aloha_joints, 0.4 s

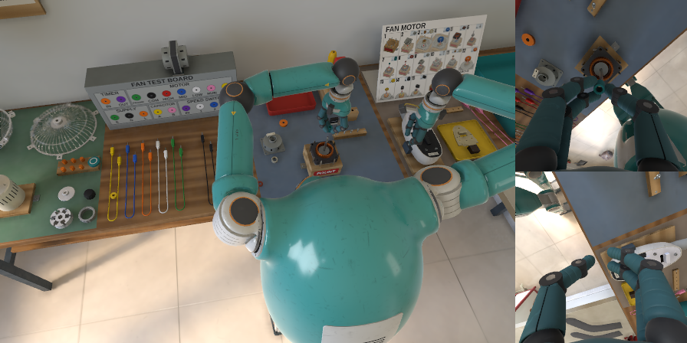R joints 81 110 -57 134 108 -83 66, 321 -347 203, 0 0 -100, 94 -33 0, 17, tips 0 -17 146, 12 17 147, -12 17 147. L joints 112 22 -69 89 -82 95 -49, 396 -99 205, -1 0 -100, -77 -64 1, 5, tips 0 12 145, 12 -14 147, -12 -7 146. Torso joints 454. Base. Camera -254 233 1068, 52 -7 -85, -15 -99 -1
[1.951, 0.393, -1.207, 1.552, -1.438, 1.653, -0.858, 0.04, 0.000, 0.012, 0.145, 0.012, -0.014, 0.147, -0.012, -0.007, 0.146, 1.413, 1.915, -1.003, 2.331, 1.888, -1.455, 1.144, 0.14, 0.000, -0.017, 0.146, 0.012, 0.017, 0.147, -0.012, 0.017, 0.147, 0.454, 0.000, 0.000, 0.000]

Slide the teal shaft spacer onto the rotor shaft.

[1.932, 0.377, -1.253, 1.595, -1.486, 1.636, -0.813, 0.00, 0.000, 0.009, 0.144, 0.012, -0.009, 0.145, -0.012, -0.006, 0.145, 1.414, 1.913, -1.003, 2.331, 1.888, -1.456, 1.145, 0.14, 0.000, -0.017, 0.145, 0.012, 0.017, 0.147, -0.012, 0.017, 0.147, 0.454, 0.000, 0.000, 0.000]
